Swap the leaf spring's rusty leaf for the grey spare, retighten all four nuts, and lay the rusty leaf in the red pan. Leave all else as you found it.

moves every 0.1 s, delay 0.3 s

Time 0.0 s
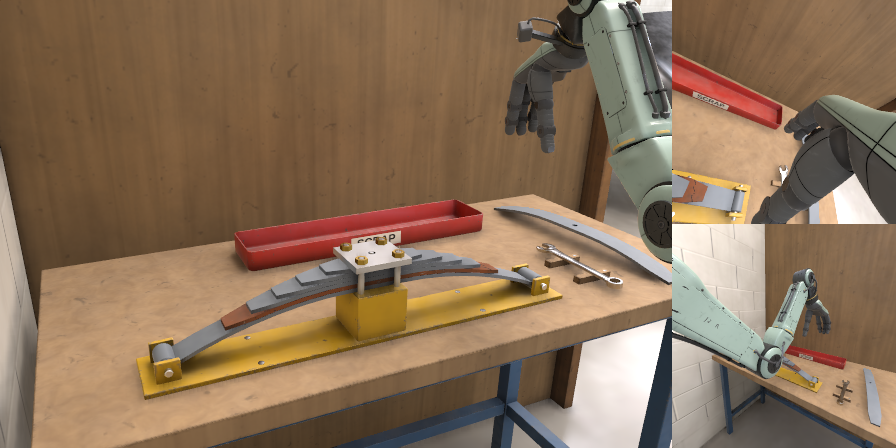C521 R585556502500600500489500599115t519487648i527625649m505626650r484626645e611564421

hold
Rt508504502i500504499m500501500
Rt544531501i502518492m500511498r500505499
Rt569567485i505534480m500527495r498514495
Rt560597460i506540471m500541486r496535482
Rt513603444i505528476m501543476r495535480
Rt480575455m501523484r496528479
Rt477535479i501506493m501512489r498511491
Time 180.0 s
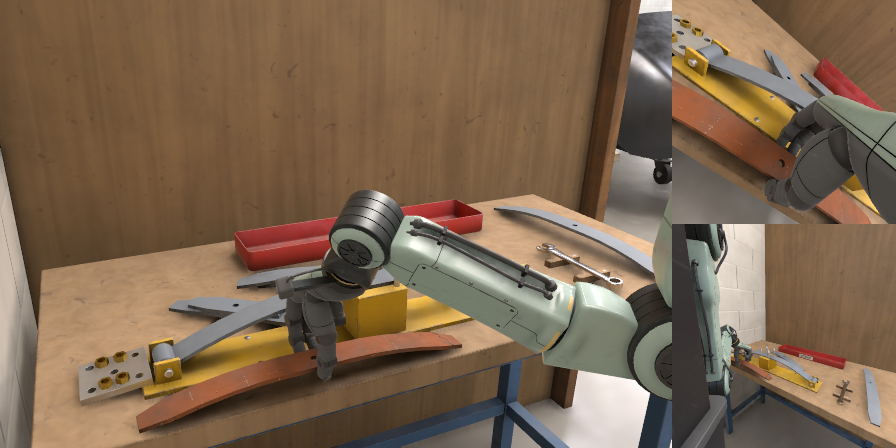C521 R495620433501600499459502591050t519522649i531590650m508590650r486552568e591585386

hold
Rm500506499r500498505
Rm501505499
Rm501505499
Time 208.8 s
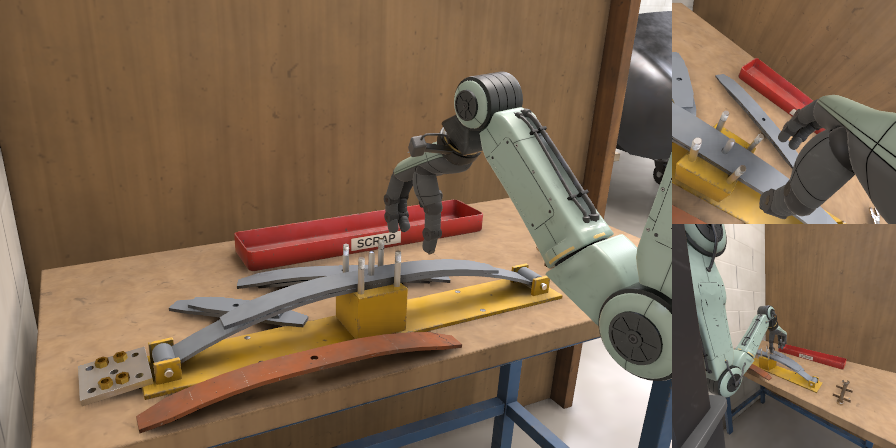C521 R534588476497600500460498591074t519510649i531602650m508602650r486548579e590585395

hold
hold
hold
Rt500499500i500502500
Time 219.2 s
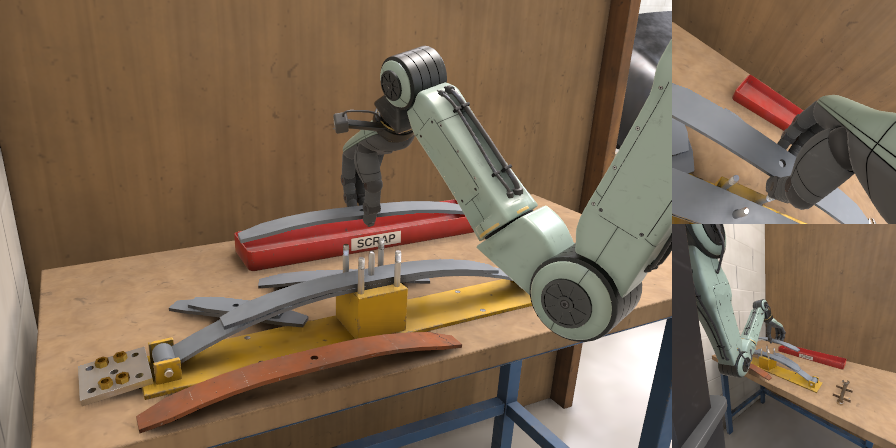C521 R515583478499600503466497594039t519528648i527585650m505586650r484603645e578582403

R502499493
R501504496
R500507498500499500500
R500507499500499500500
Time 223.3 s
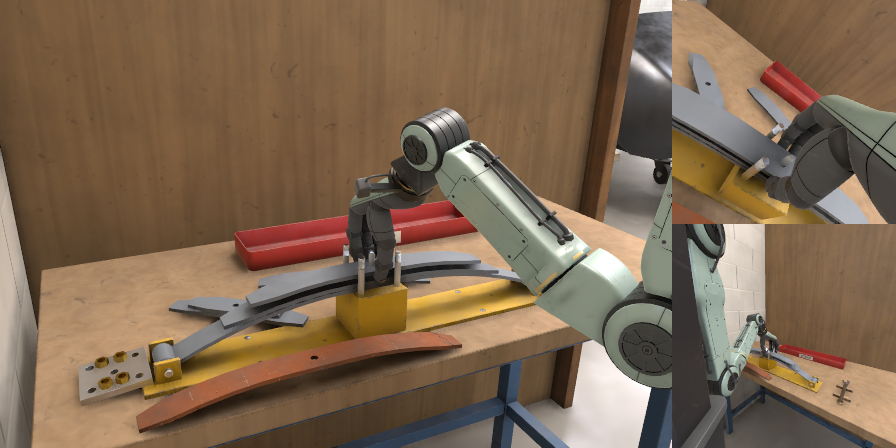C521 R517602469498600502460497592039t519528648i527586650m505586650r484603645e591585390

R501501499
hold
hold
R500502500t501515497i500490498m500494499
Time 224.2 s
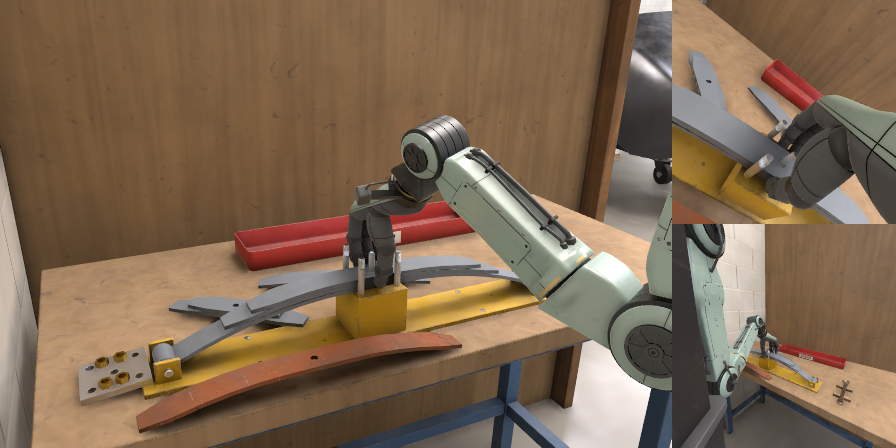C521 R517603469498600503460497592041t519526649i527586650m505587650r484603645e591585390

Rt500496500i500505500m500505500r500505500
Rt500491500i500509499m500509499r500508500
Rt500488501i500510500m500510500r500510500
R500500500t500488500i500510500m500510500r500511500
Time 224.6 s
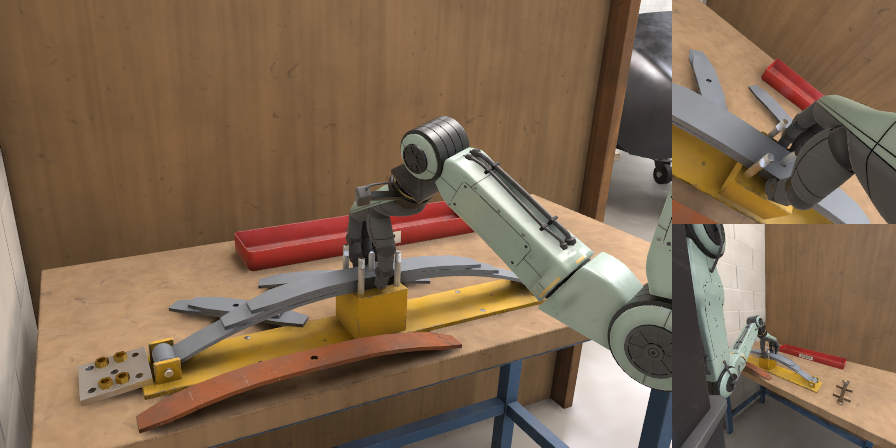C521 R517604469498600502460497592044t519525648i527588650m505588650r484605645e591585390

Rt500492500m500507500r500508500
Rr500503500
hold
Rr500498500
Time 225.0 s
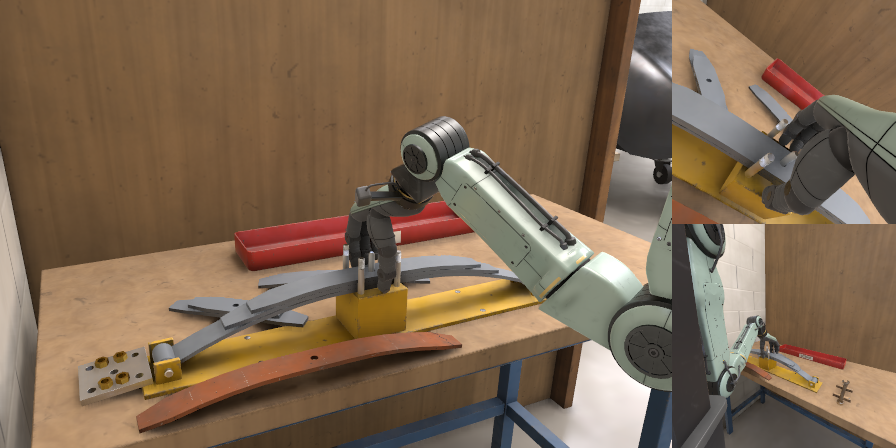C521 R517604469498600502460497592069t519512649i527600650m505600650r484617646e591585390

Rr500498500
Rr500497500
R500495500r500497500
R500486500r500497500
R500475500r500497500
R500466500r500497500
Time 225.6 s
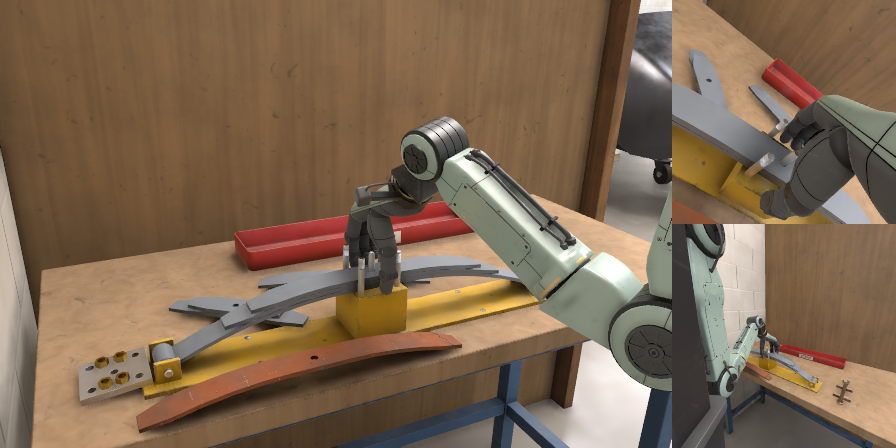C521 R517604469498600502460497592074t519510648i527602650m505603650r484616646e591585390

R500468500r500497500
R500476500r500497500
R500483500r500497500
R500485500r500497500
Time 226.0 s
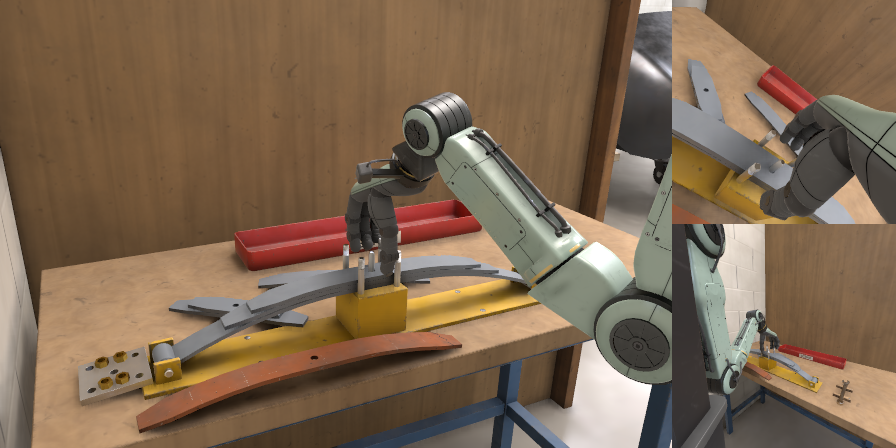C521 R517592469498600503460497592074t519510648i527602650m505603650r484613646e586584394

R499486501r500497500
R499487502
R499492505500501500500r500497500
R498500508500502500500r500497500
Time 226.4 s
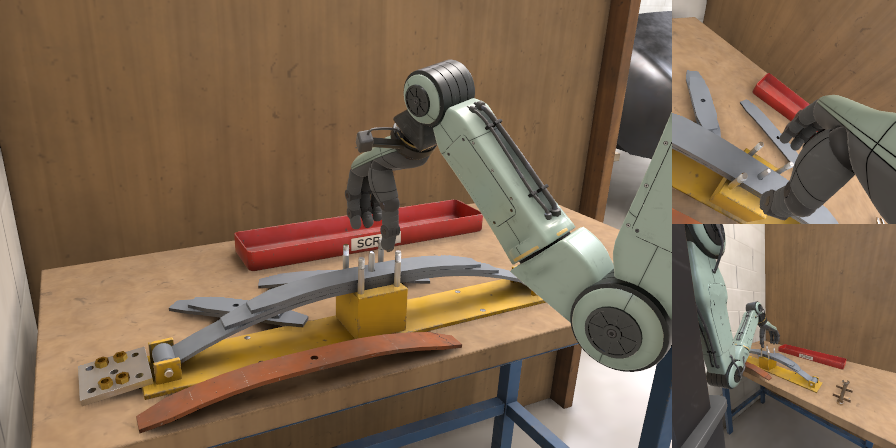C521 R517584469498600502460497592074t519509648i527602650m505603650r484609646e582583398

R496504516500504500500r500497500
R494502527500507500500r500497500
R491500539500509500500
R488500548500511499500
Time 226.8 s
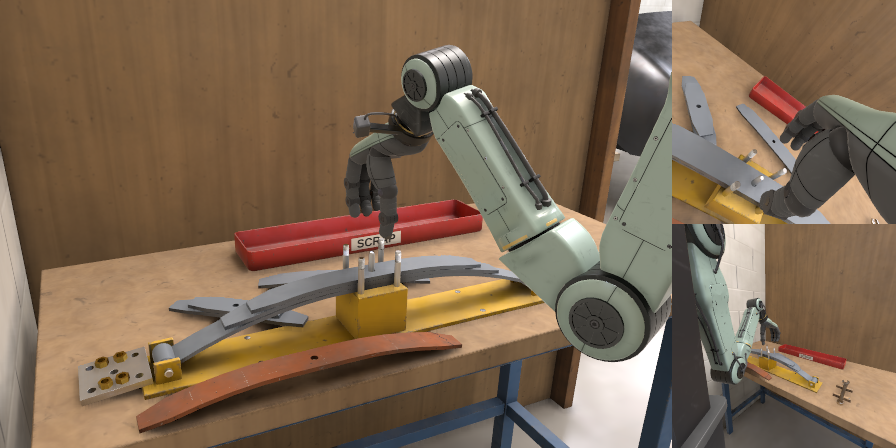C521 R516582472498600502462497593074t519510648i527602650m505603650r484606645e579582401

R489500547501511499500
R492500536501509500500
R495503523501506501500
R497507513501503500500
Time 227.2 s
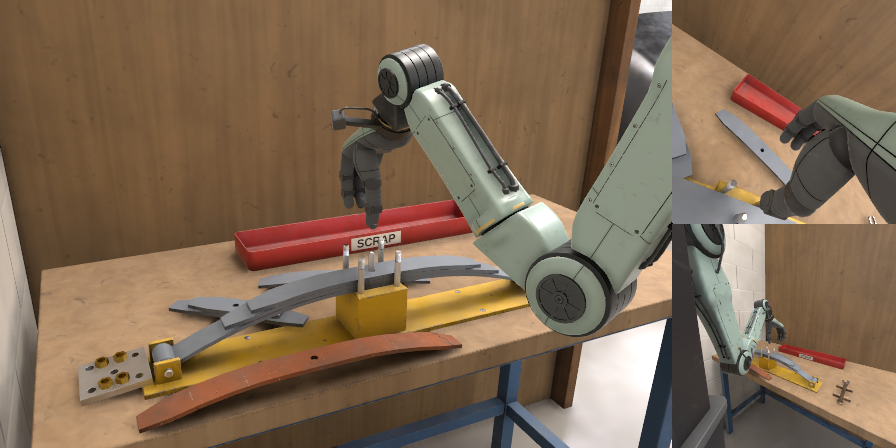C521 R512582490499600502476498597074t519510648i527602650m505603650r484603645e570578413

R498510507501502500500
R498511505
R499512505501501500500
R499512506501501500500
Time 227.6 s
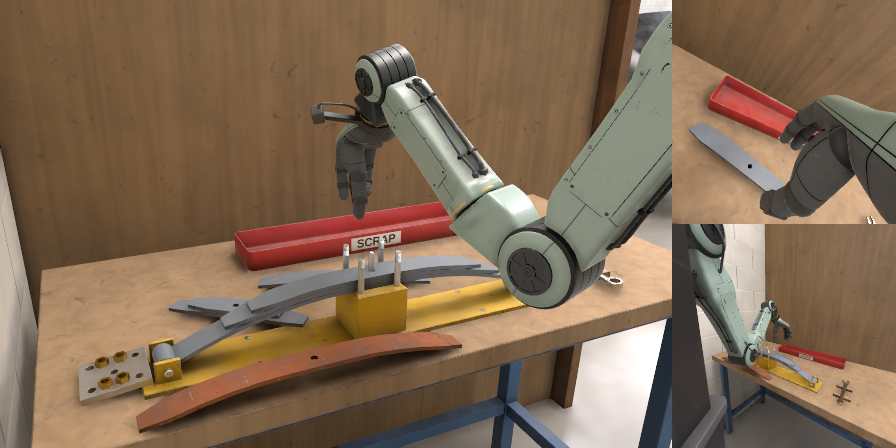C521 R510585499500600502484498599074t519510648i527602650m505603650r484603645e568576416

R499512506500502500500
R498511506
R498511505500501500500
R499511505500501500500
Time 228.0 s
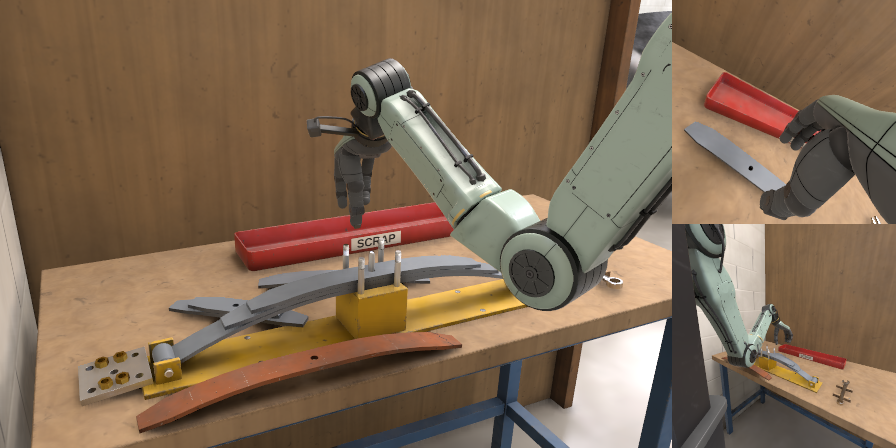C521 R509590502500600503486497599074t519510648i527602650m505603650r484603645e568576416

R499515507500502500500
R498520510501503500500
R497527512501503500500
R496537514500503501500
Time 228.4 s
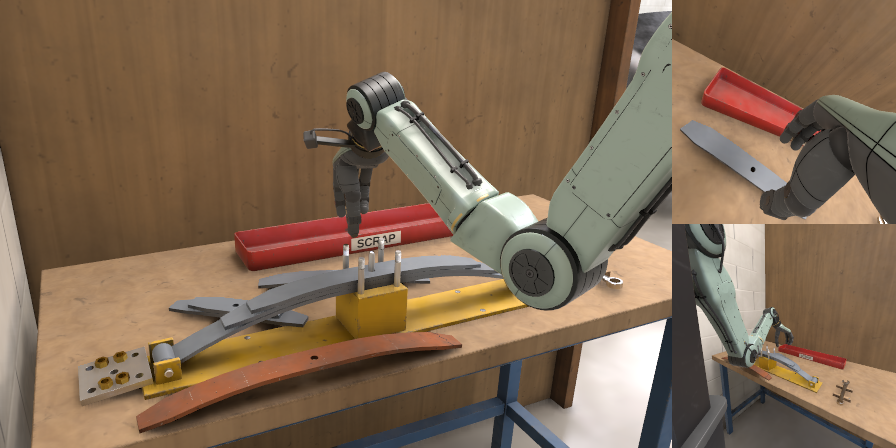C521 R508595504500600502488498599074t519510648i527602650m505603650r484603645e568576416

R497537512500503501500
R499529506
R500517502
R501507500
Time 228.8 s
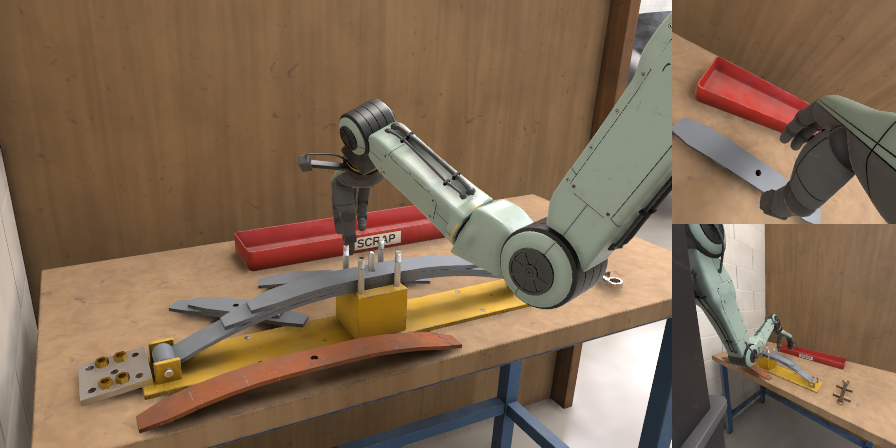C521 R507609510500600502493498600074t519510648i527602650m505603650r484603645e568576417

hold
hold
hold
R500505500t500504500i500497500m500497500r500497500
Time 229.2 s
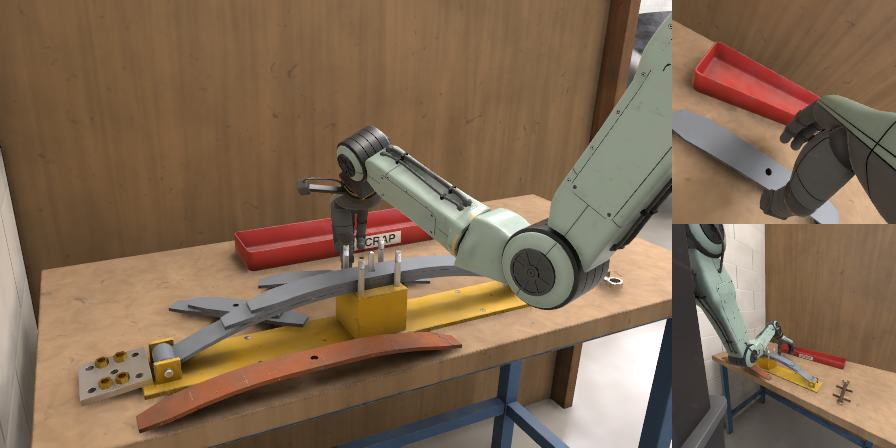C521 R507615511499600502493497600074t519510648i527602650m505603650r484603645e569576416

R500511500t500506500i500495500m500495500r500495500
R500517500r500495500
R500519500t500505500i500495500m500495500r500495500
R500517499t500504500i500495500m500495500r500495500
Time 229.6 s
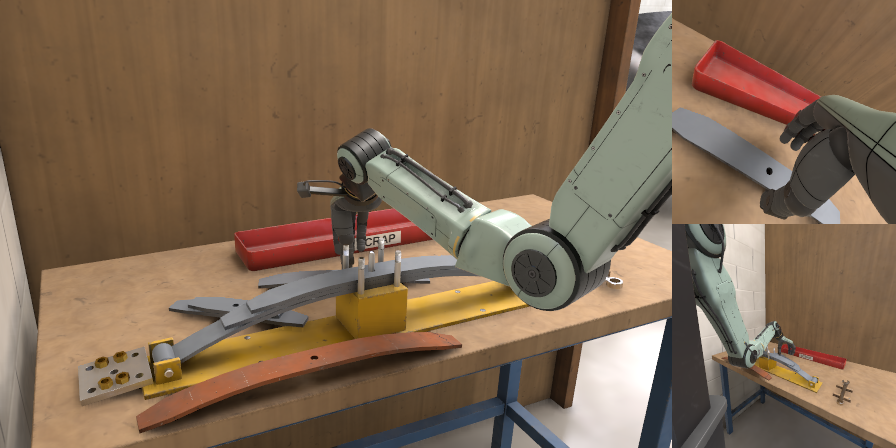C521 R507618511500600502493498600069t519513648i527600650m505601650r484601645e569576416

R500512499t500504500i500495500m500495500r500495500
R500506500t500504500i500495500m500495500r500495500
Rt500504500i500495500m500495500r500495500
Rt500504500i500495500m500495500r500495500
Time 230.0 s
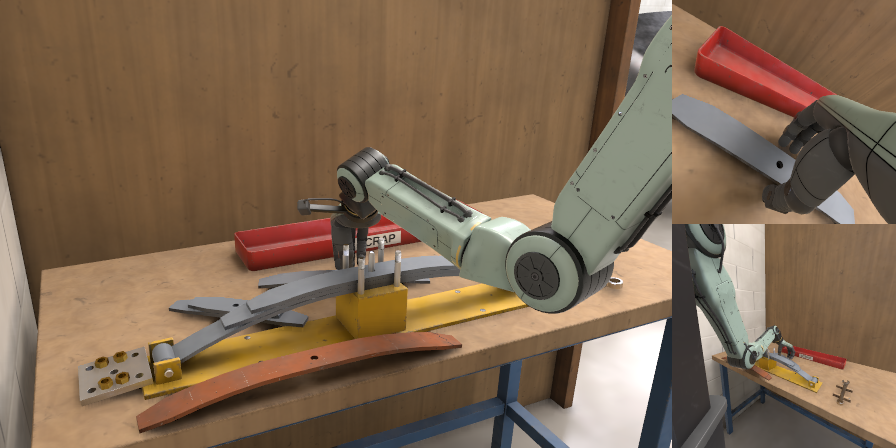C521 R507625511500600503493497600057t519518648i527594650m505594650r484594646e570577415

Rt500503500i500495500m500495500r500495500
Rt500504500i500495500m500495500r500495500
Rt500504500i500498500m500495500r500495500
Rt500504500i500500499m501500500r500499500
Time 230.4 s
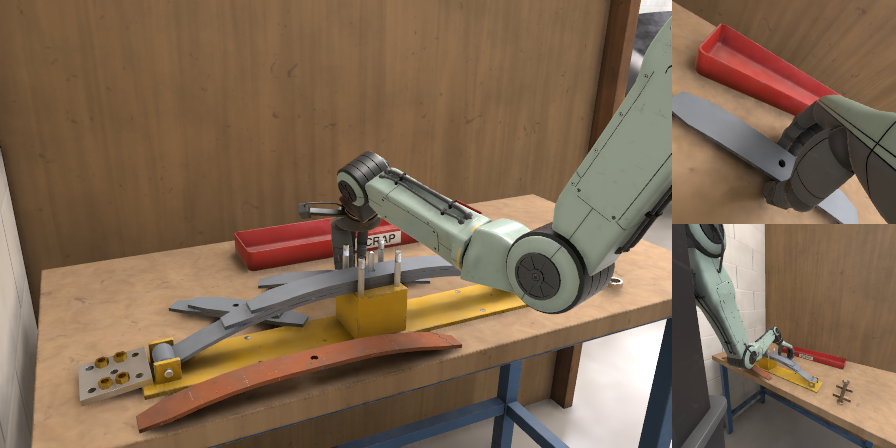C521 R507625511499600503493497600047t519522648i527588650m505588650r484588646e570577415

Rt500501500i500498500m500499500r500499500
Rt501511498i500492499m500496499r500498499
Rt502522495i500485497m500492498r500496499
Rt503529492i499481495m500490497r500495499
Rt502529492
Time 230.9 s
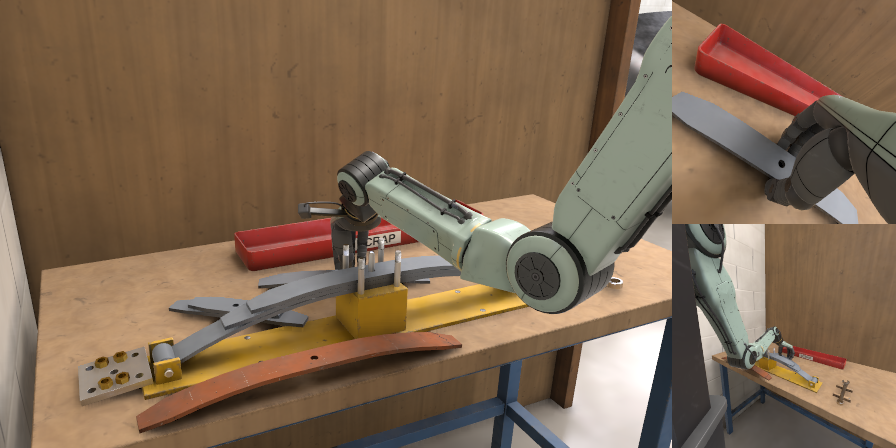C521 R507625511499600503493497600043t519525649i527587650m505587650r484586646e570577415

Rt502530492i499481495m500490497
Rr500495499
hold
hold
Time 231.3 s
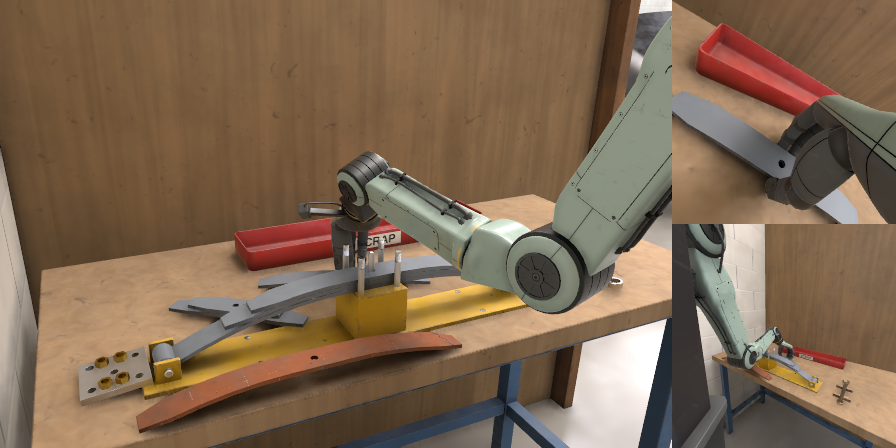C521 R507625511499600503493497600039t520527648i527585650m505585650r484585645e570577415

Rr500511501
Rr502512502
Rr503513501
Rr500510500
Rr498508499
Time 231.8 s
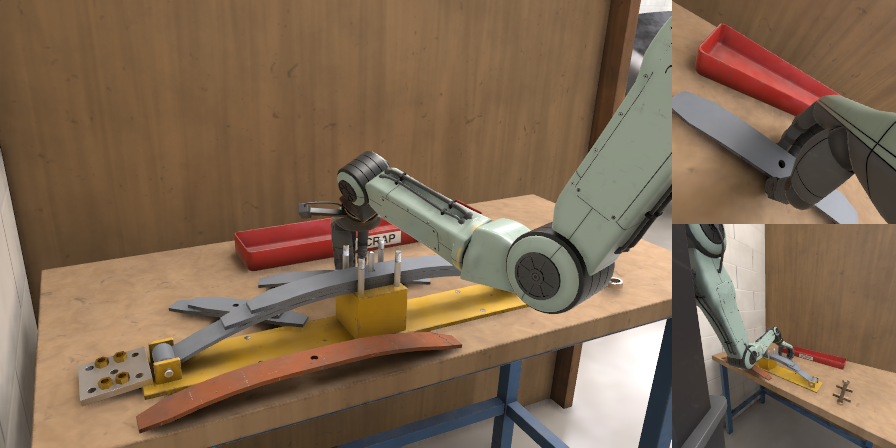C521 R507625511499600503493497600039t520527648i527585650m505585650r483589646e570577415

Rr498504499
hold
hold
hold
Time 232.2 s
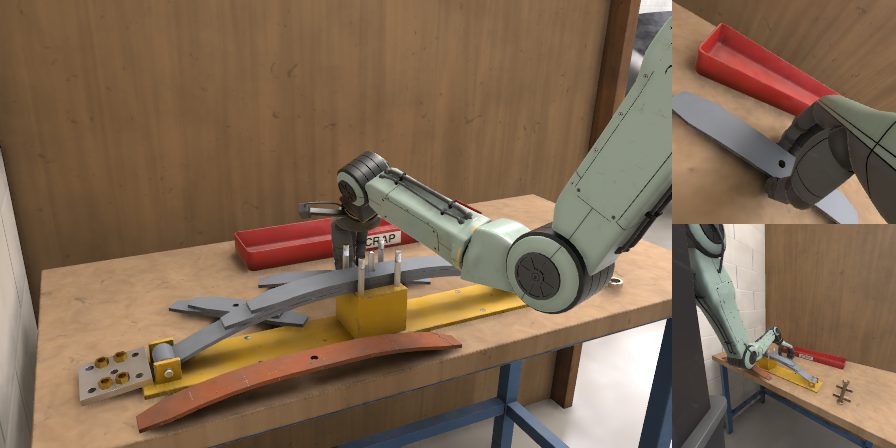C521 R507625511499600503493497600039t520527648i527585650m505585650r484603646e570577415

R500497499
R500494499
R500492500
R500489501
R500484501
R500480500
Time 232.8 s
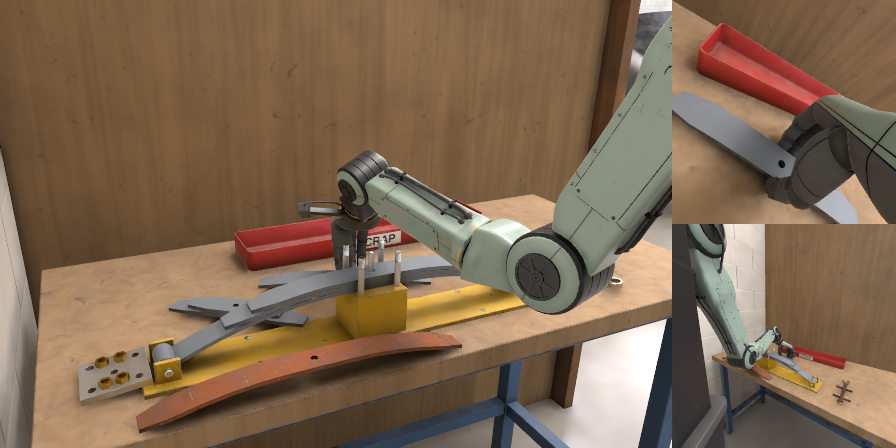C521 R507625511500600502493498600039t520527648i527585650m505585650r484603646e570577415

R500478500
R500481500
R500488500
hold
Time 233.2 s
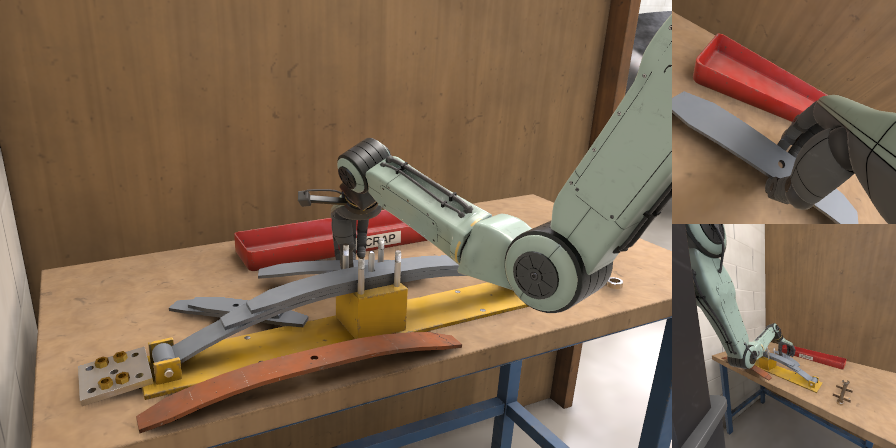C521 R507618511499600503493497600039t520527648i527585650m505585650r484603646e570577416

hold
hold
R501488496500499500500
R502477491500498500500
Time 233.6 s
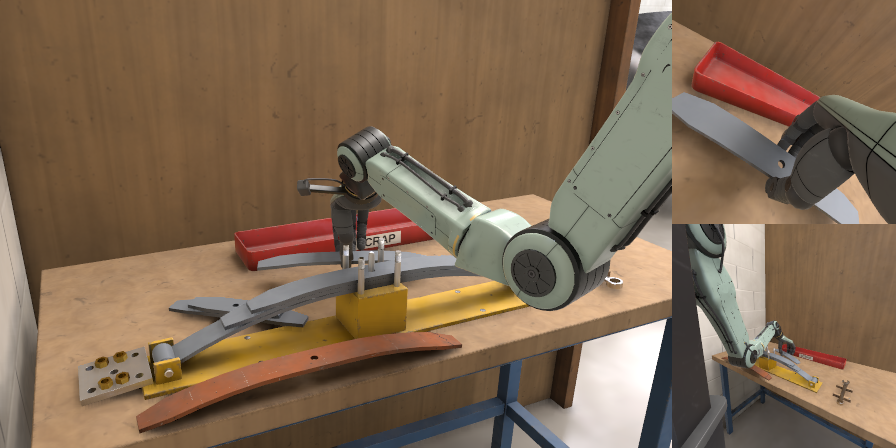C521 R507615511499600503493497600039t520527648i527585650m505585650r484603646e569576416

R503465486500497500500
R505459483500496500500
R504462485500496500500
R503471488499497500500
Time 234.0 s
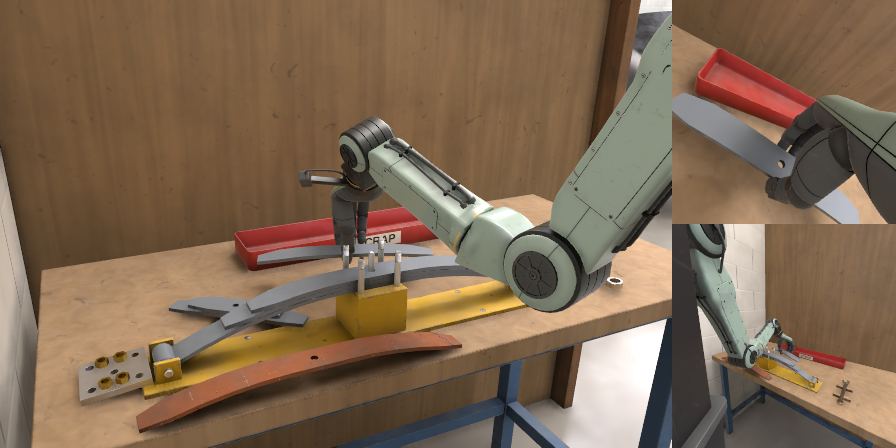C521 R508607508500600503491497600039t520527648i527585650m505585650r484603646e570577415

R502479491499498500500
R501484494500498500500
R501487495
R501486494499499500500
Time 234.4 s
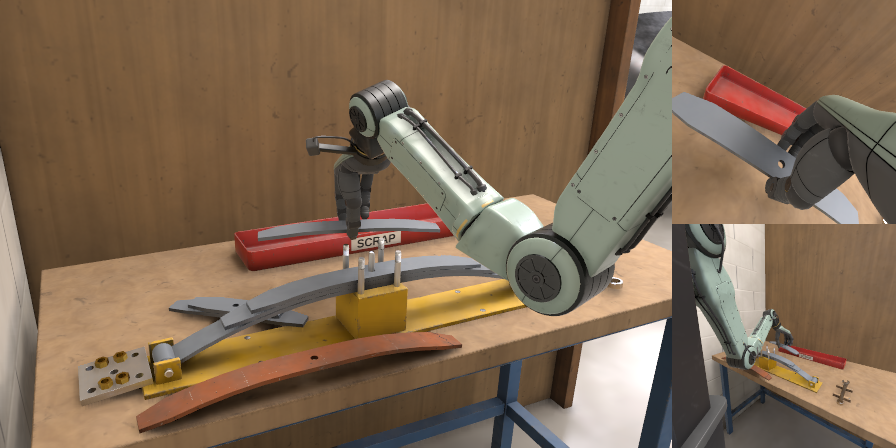C521 R509594502499600503486497599039t520527648i527585650m505585650r484603646e570577415

R502486494499499500500
R502486495500498500500
R501486494
R501485494500499500500
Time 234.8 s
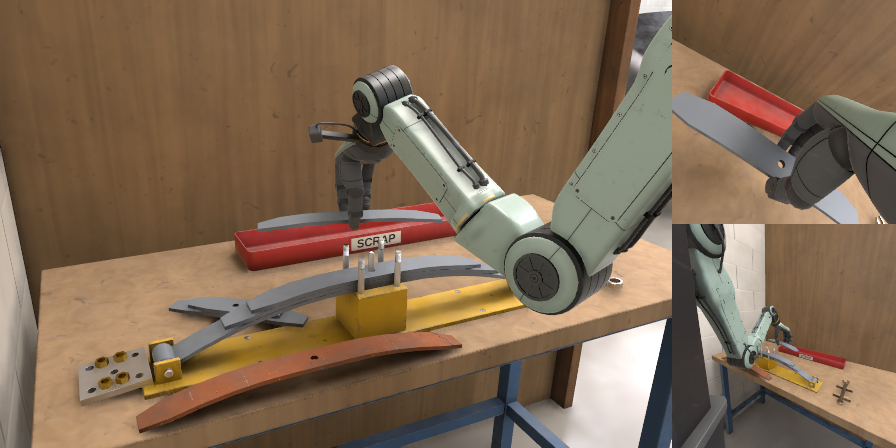C521 R509589500499600502484498599039t520527648i527585650m505585650r484603646e569577415

R502486494500499500500
R502487492500498500500
R503491486500496500500
R506495478500494500500
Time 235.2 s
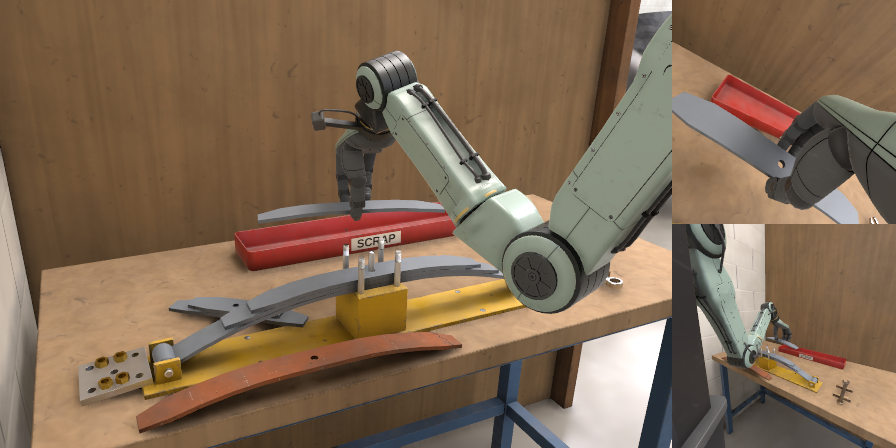C521 R510584498499600503482497598039t520527648i527585650m505585650r484603646e569577415

R509497465499492500500
R511497455499489501500
R511497455500489501500
R510497461499490500500
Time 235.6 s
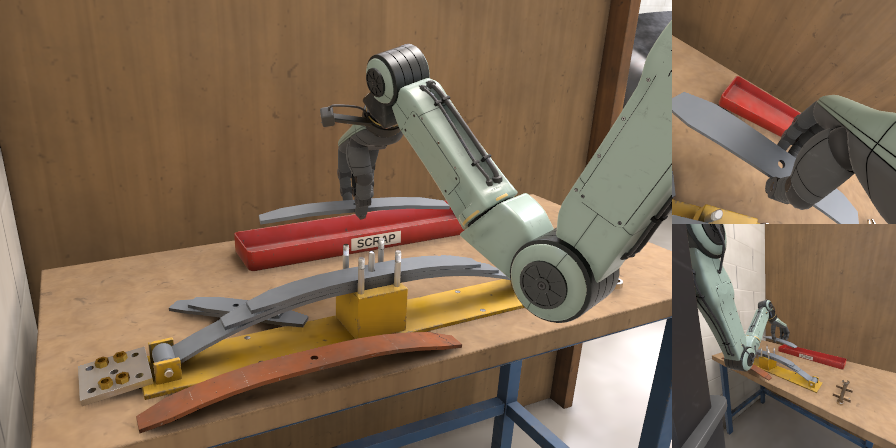C521 R512583488499600502473498596039t520527648i527585650m505585650r484603646e573579410

R507497474499493500500
R503498485499496500500
R501502493
R501507497
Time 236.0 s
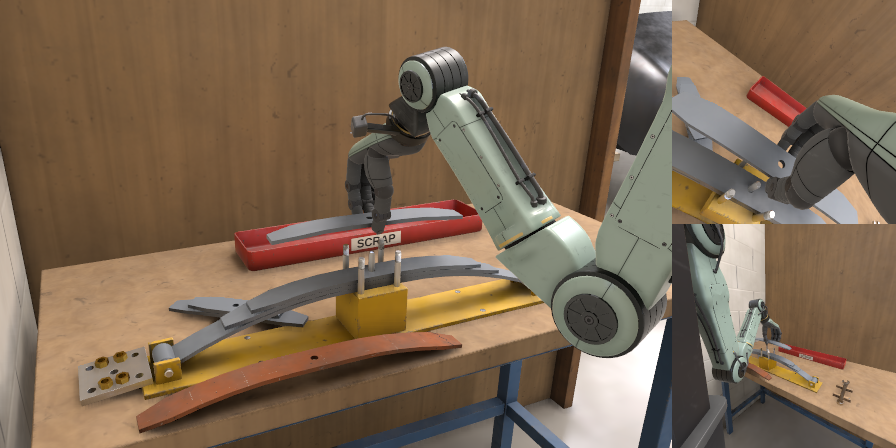C521 R517582471497600502460497591039t519527648i527585650m505585650r484603646e581583400

R501510499
R501510500
R500510500
R500509500
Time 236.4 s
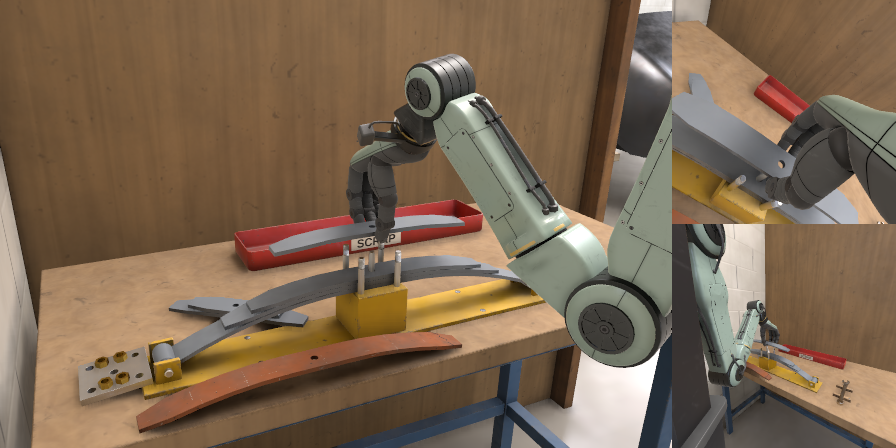C521 R517586469498600501459498591039t519527648i527585650m505585650r484603646e583584397

R500505499
R501500499
hold
hold
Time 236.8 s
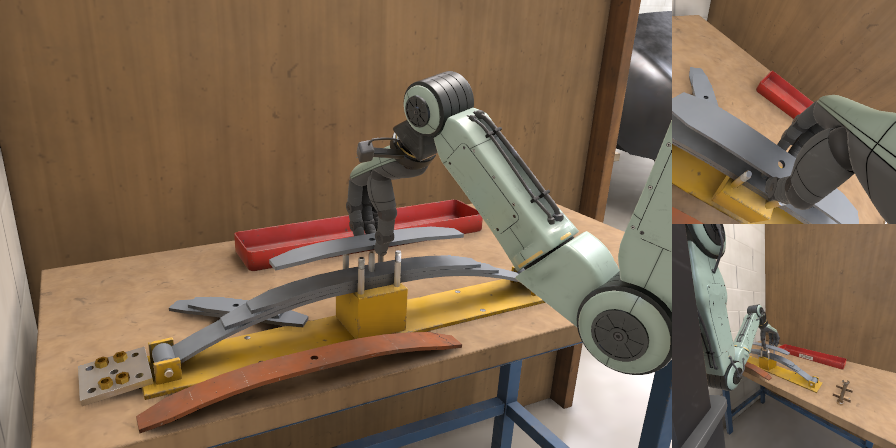C521 R517590469498600501459498591039t519527648i527585650m505585650r484603646e586584395

hold
R500499500
R500501500
R500503500
R500503500
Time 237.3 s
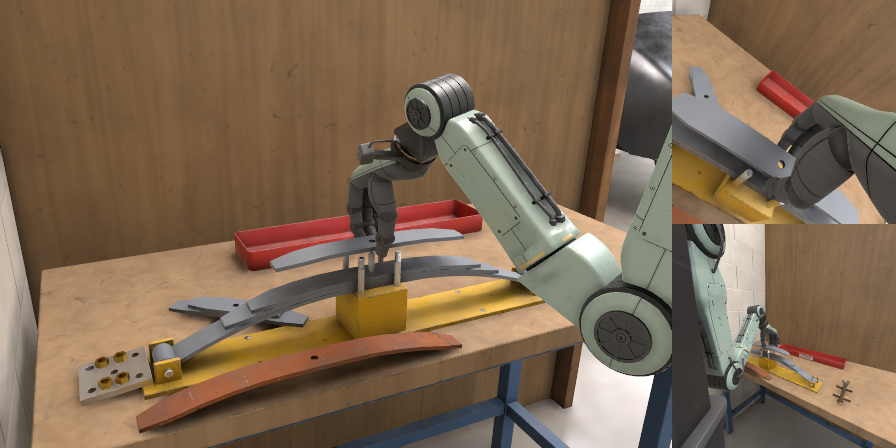C521 R517590469498600501459498591039t519527648i527585650m505585650r484603646e586584395

R500503500
R501502499
R501502499
R500503500
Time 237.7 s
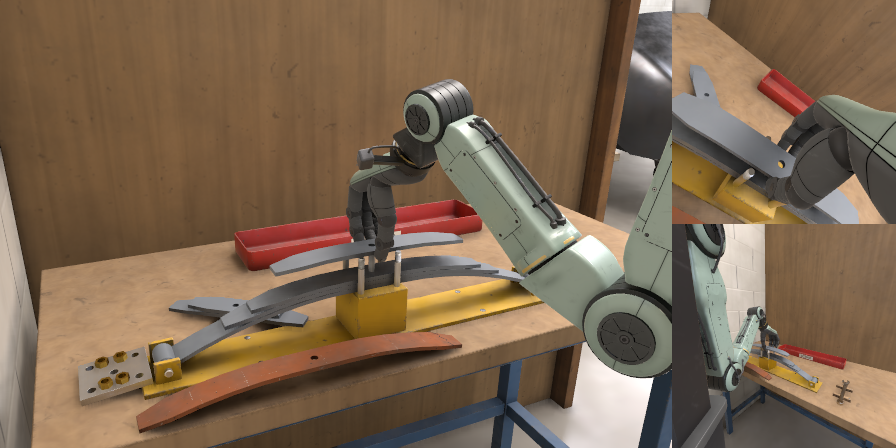C521 R517593470498600501459498591039t519527648i527585650m505585650r484603646e587584394

R500503500
R501503499
R501503499
R500503500
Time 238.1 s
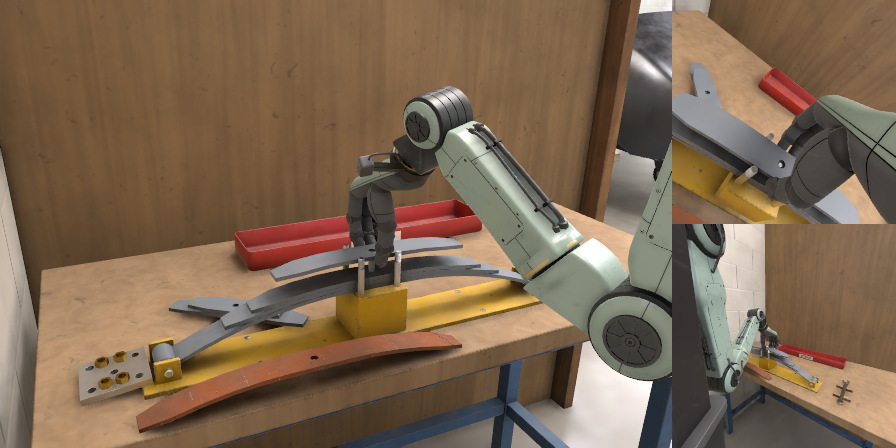C521 R517595470498600501459498591039t519527648i527585650m505585650r484603646e588585393

R500502500
R500502500
R500503500
R501503499
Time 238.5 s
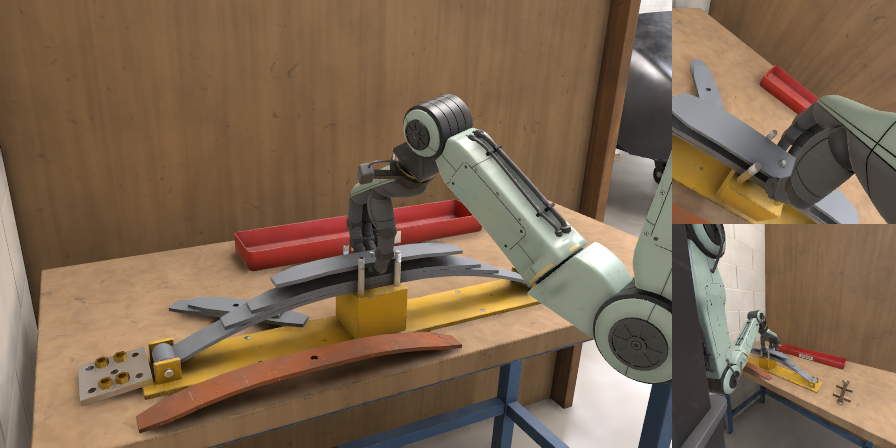C521 R517598470498600501459498591039t519527648i527585650m505585650r484603646e589585392

R501503499
R500503500
R500503500
R501502500
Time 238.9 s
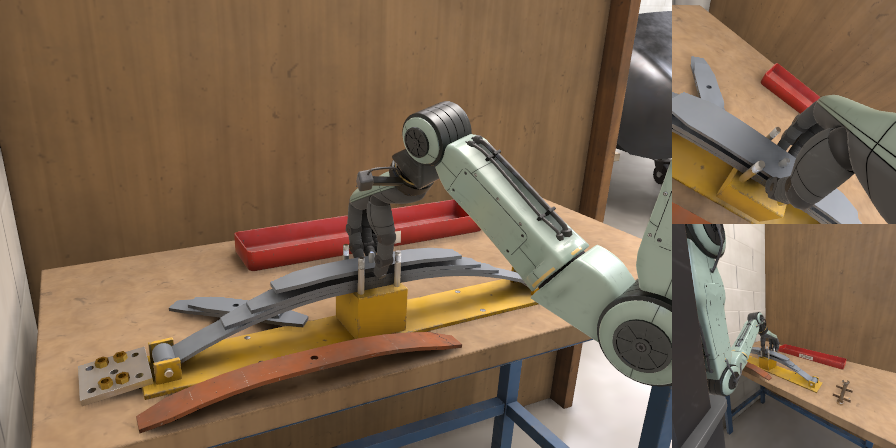C521 R517600469498600501459498591039t519527648i527585650m505585650r484603646e590585391

hold
R500500500
hold
hold
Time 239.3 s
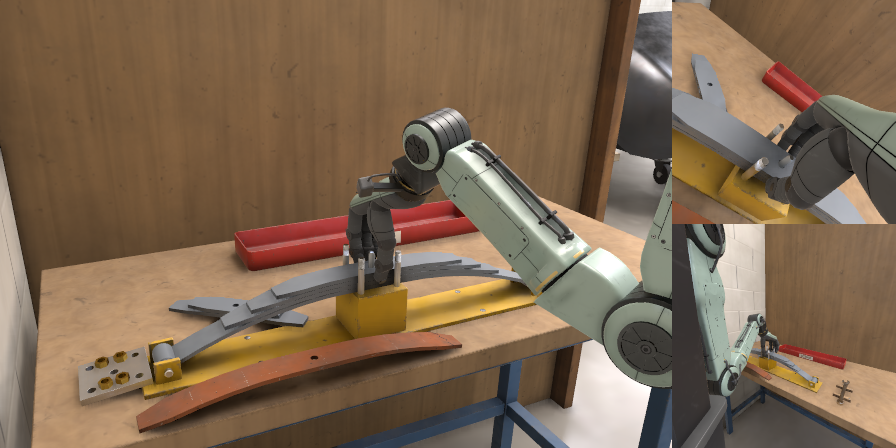C521 R517601469497600501459498591039t519527648i527585650m505585650r484603646e590585391

R500502499t502522495i500486497m500493498
Rt500508499i500495499m500497499
R501502500500500499500t500499500i500501500m500501500
Rr500501500
Ri500501500m500501500r500502500
Rt500499500m500501500
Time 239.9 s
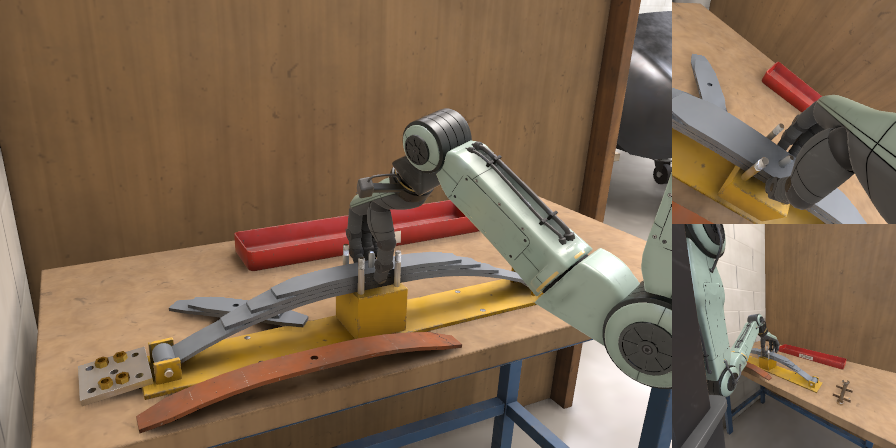C521 R517601469497600502459498591040t519526649i527585650m504585650r484603646e590585391

Rt500497500i500503500m500503500r500504500
Rt500493500i500507500m500507500r500507500
Rt500491500i500510500m501509500r500509500
Rt500490500i500510500m501510500r500511500
